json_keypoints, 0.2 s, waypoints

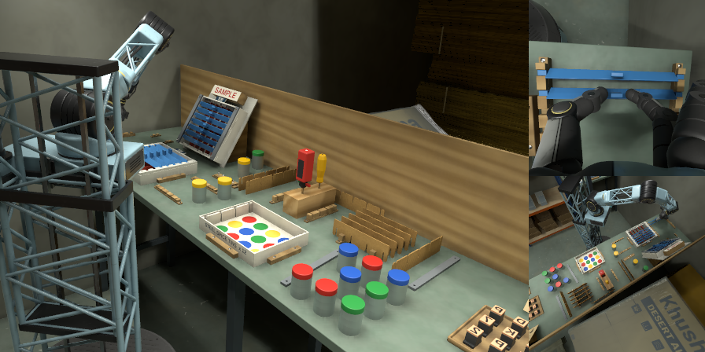R 770 291 46, -21 31 -93, 70 71 7, 30, tips 0 -28 176, 30 122 159, 0 26 178, -30 123 159. Base. Camera -1079 -597 672, 93 7 -37, 10 -99 6
{"arm": {"points": [795.4, 254.3, 157.0, 752.4, 273.5, 43.9, 787.4, 308.8, 47.6], "thumb": [0.0, -27.6, 175.7], "index": [30.3, 122.4, 159.1], "middle": [0.0, 25.5, 178.3], "ring": [-30.3, 122.7, 158.9]}, "base": [0.0, 0.0, 0.000]}

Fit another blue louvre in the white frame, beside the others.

{"arm": {"points": [795.4, 253.7, 157.2, 752.9, 273.5, 44.1, 787.0, 307.8, 47.7], "thumb": [0.0, -26.1, 175.7], "index": [30.3, 125.0, 156.6], "middle": [0.0, 23.5, 178.3], "ring": [-30.3, 125.1, 156.5]}}
